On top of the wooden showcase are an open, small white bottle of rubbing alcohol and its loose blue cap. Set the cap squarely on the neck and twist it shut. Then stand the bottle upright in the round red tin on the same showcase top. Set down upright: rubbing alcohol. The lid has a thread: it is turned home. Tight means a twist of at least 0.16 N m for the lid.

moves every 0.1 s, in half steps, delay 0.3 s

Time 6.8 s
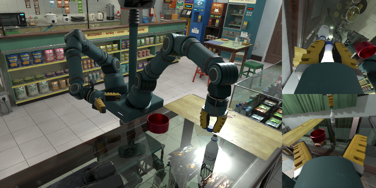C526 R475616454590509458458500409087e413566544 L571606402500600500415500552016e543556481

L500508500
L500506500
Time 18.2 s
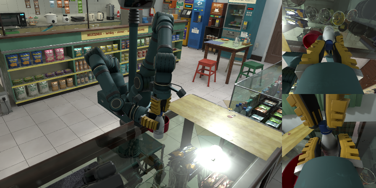C526 R525622431589509455455500411040e444584521 L525608431500600500421500439016e529535512

L500500500500518500500
L501500502500512500500
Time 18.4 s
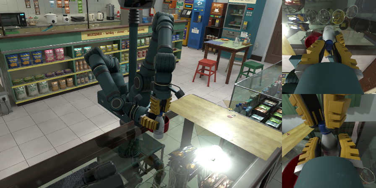C526 R525622431589509455455500411040e444584521 L525608431500600500414500449016e529535512

L501500502500508500500
L498500501500506500500
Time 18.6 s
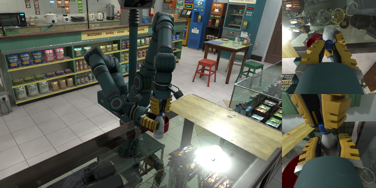C526 R525622431589509455454500411040e444584521 L525608431500600500411500455015e530535512

L498500501500506500500
L500500500500506500500
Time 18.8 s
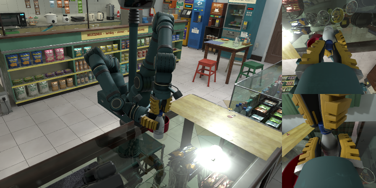C526 R525622431589509454454500411040e444584521 L525608431499600500410499457015e529535512

L500500500500506500500
hold
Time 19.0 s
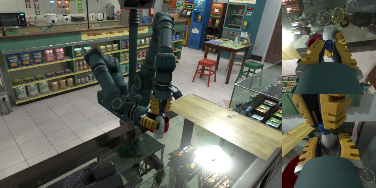C526 R525622431589509454454500411040e444584521 L525608431499600500409499458015e529535513

hold
L500500500500504500536
